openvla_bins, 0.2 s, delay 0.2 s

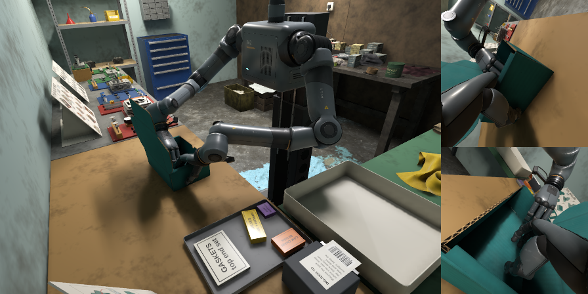R -212 66 1057, -11 92 36, 60 35 -72, 44, tips 16 20 123, 27 83 124, 6 80 125, -16 81 121. L -129 121 938, -37 86 35, 54 50 -67, 12, tips 16 -36 121, 25 -65 124, 6 -64 125, -14 -64 120. Base. Camera 597, -5 -86 -50

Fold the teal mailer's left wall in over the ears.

128 129 128 128 128 128 133 128 128 128 128 128 128 128 128 128 128 128 128 129 133 129 122 124 134 0 128 128 128 128 129 128 128 128 128 128 128 128 128 128 128
